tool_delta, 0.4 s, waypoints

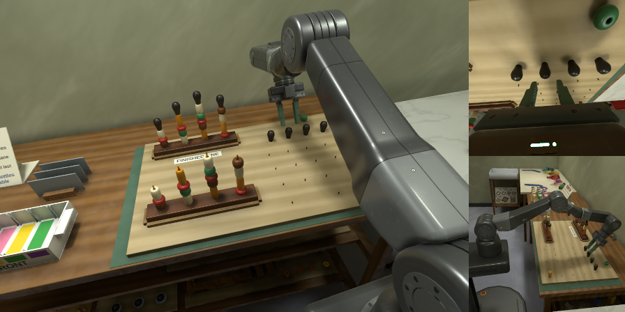R 148 453 748, 9 86 -49, 98 0 18, 39. Base. Camera 533, -6 61 79, 100 9 0

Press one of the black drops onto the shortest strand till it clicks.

R509498513500500500500
